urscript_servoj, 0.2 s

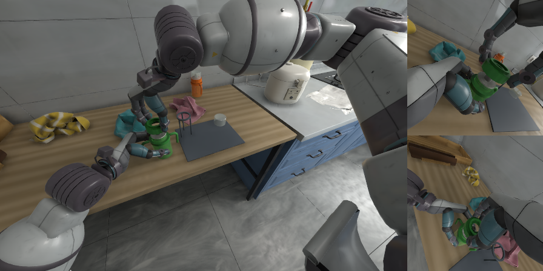R joints 142 55 -94 131 -105 66 -127, 624 -90 156, -1 1 -100, 88 48 -1, 57, tips 22 18 153, 30 95 155, 6 95 154. L joints 65 34 -41 131 35 -55 88, 630 -89 50, 0 -88 -48, -100 0 0, 59, tips 22 -14 153, 30 -93 154, 6 -94 154. Torso joints 276. Base. Camera 248 -44 429, 61 -38 -69, -53 -85 0
servoj([2.4865, 0.9655, -1.6456, 2.2852, -1.8304, 1.1537, -2.2233]) # right
rq_move(133) # right
set_thumb([0.022, 0.018, 0.153]) # right
set_index([0.030, 0.095, 0.155]) # right
set_middle([0.006, 0.095, 0.154]) # right
servoj([1.1263, 0.5860, -0.7198, 2.2844, 0.6040, -0.9568, 1.5343]) # left
rq_move(128) # left
set_thumb([0.022, -0.014, 0.153]) # left
set_index([0.030, -0.093, 0.154]) # left
set_middle([0.006, -0.094, 0.154]) # left
set_torso([0.276])
set_base([0.000, 0.000, 0.0000])

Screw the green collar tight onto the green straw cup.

servoj([2.4822, 0.9638, -1.6492, 2.2899, -1.8478, 1.1540, -2.2168]) # right
rq_move(165) # right
set_thumb([0.023, 0.042, 0.149]) # right
set_index([0.030, 0.078, 0.152]) # right
set_middle([0.006, 0.086, 0.152]) # right
servoj([1.1267, 0.5857, -0.7203, 2.2834, 0.6051, -0.9585, 1.5346]) # left
rq_move(159) # left
set_thumb([0.025, -0.057, 0.144]) # left
set_index([0.029, -0.068, 0.148]) # left
set_middle([0.007, -0.079, 0.149]) # left
set_base([0.000, 0.000, -0.0002])
